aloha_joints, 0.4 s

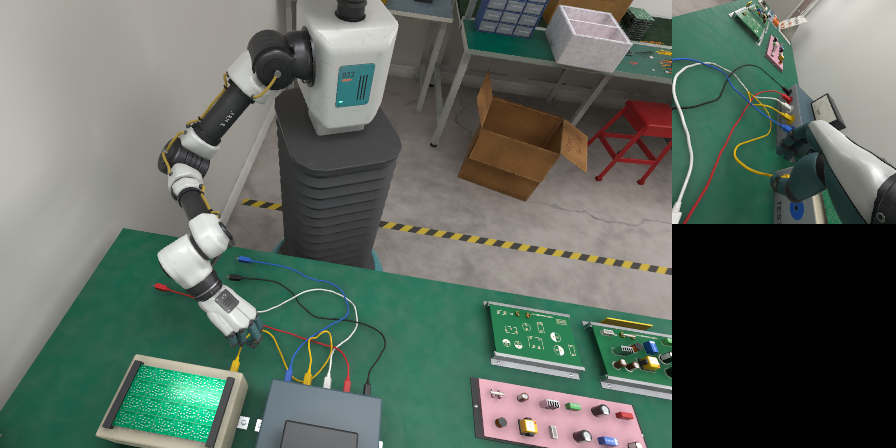R joints 3 47 108 65 -60 -39, 477 -359 100, 23 -4 -97, 68 72 14, 28, tips 15 25 124, 24 68 125, 6 68 125, -10 40 66, -22 39 60. Torso joints 333. Base. Camera 791 -306 870, -57 24 -78, 29 95 8
[0.060, 0.826, 1.888, 1.142, -1.046, -0.673, 0.29, 0.015, 0.025, 0.124, 0.024, 0.068, 0.125, 0.006, 0.068, 0.125, -0.010, 0.040, 0.066, -0.022, 0.039, 0.060, 0.333, 0.000, 0.000, 0.000]

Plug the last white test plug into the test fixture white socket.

[-0.057, 0.682, 2.084, 0.653, -1.092, -0.189, 0.29, 0.015, 0.025, 0.125, 0.024, 0.068, 0.125, 0.006, 0.068, 0.126, -0.010, 0.040, 0.066, -0.021, 0.039, 0.059, 0.332, 0.000, 0.000, 0.000]
